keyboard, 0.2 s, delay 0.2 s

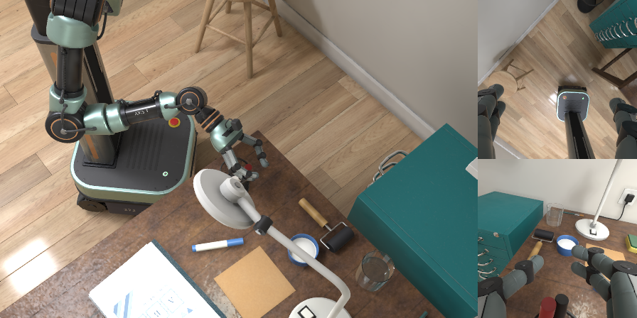R 71 1231 661, 70 39 -60, -58 -17 -79, 34, tips 0 -26 145, 12 25 146, -12 25 147. L 298 880 1306, -1 100 0, -9 0 -100, 126, tips 0 75 145, 12 -74 147, -12 -74 147. Camera 1404, 2 87 49, 100 -2 0

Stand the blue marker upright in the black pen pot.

R> d9 f16 s21 i3 q3 j7 L> a1 w1
